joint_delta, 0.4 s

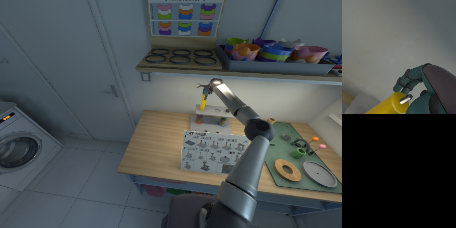R joints 29 73 83 51 89 -53 -153, 822 -26 326, 14 0 -99, 99 -1 14, 43, tips 15 19 124, 24 76 125, 6 76 125, -10 40 66, -21 40 59. Torso joints 770. Base. Camera 26 162 861, 72 8 -69, 11 -99 0

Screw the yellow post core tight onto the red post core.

R500500500499500500499475t500512498i500494500m500494499r500501499l500500499 B500500500
